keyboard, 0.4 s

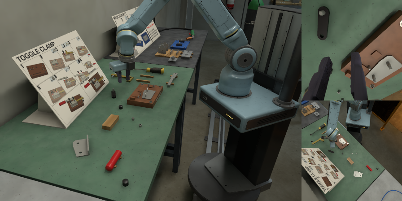R -107 423 967, -6 100 8, 81 0 59, 31. Base. Camera 1363, 0 49 87, 100 -1 0

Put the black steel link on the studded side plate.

> a45 f23 w3 i3 e23 j1
